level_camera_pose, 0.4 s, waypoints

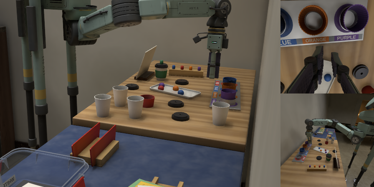R 285 348 1369, -3 99 -12, -29 -13 -95, 15. Base. Camera 445, 1 30 95, 100 -3 0
R571587592497599488471487405015 B500500500

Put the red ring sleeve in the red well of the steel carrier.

R535587579496599488471488405015
